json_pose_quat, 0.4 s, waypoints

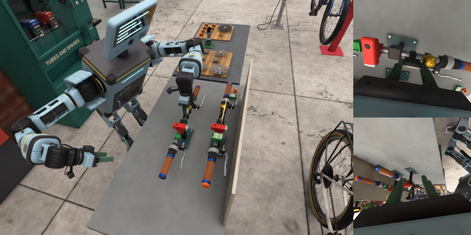R 428 -432 228, 20 70 -69, -96 1 -27, 49. L 519 39 191, -1 1 -100, -33 94 1, 44. Base. Camera 1022 -613 987, -46 52 -72, 79 61 -6
{"right": {"position": [0.428, -0.432, 0.228], "rotation": [0.354, -0.681, 0.617, 0.173], "gripper": 0.049}, "left": {"position": [0.519, 0.039, 0.191], "rotation": [0.003, 0.166, -0.986, -0.003], "gripper": 0.044}, "base": [0.000, 0.000, 0.000]}

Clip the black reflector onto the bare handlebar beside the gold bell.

{"left": {"position": [0.519, 0.039, 0.171], "rotation": [0.000, 0.174, -0.985, -0.002], "gripper": 0.034}}
